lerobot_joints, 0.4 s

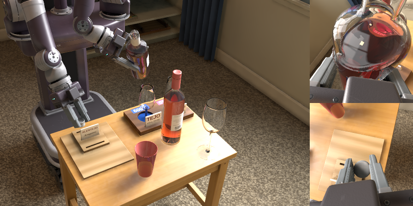R joints 3 -14 97 61 71 14 -91, 486 -159 648, 52 20 -83, 37 -93 0, 30. L joints -45 25 21 112 113 -66 -66, 407 107 775, 48 72 -51, 44 -69 -57, 76. Torso joints 471. Base. Camera 1357 -474 1416, -66 46 -60, 54 84 5
{"right_j1.pos": 2.7, "right_j2.pos": -13.9, "right_j3.pos": 96.9, "right_j4.pos": 61.1, "right_j5.pos": 71.0, "right_j6.pos": 13.8, "right_j7.pos": -91.1, "right_grip.pos": 32, "left_j1.pos": -45.3, "left_j2.pos": 24.8, "left_j3.pos": 20.8, "left_j4.pos": 111.7, "left_j5.pos": 112.9, "left_j6.pos": -66.4, "left_j7.pos": -66.0, "left_grip.pos": 81, "t1.pos": 471.4, "forward.pos": 0.0, "left.pos": 0.0, "turn_left.pos": 0.0}

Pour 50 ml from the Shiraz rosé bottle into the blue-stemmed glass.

{"right_j1.pos": -9.7, "right_j2.pos": -18.5, "right_j3.pos": 86.9, "right_j4.pos": 81.8, "right_j5.pos": 102.2, "right_j6.pos": 17.6, "right_j7.pos": -127.0, "right_grip.pos": 27, "left_j1.pos": -43.0, "left_j2.pos": 29.0, "left_j3.pos": 28.7, "left_j4.pos": 119.0, "left_j5.pos": 104.1, "left_j6.pos": -59.6, "left_j7.pos": -53.8, "left_grip.pos": 70, "t1.pos": 469.8, "forward.pos": -0.1, "left.pos": -0.1, "turn_left.pos": 0.0}
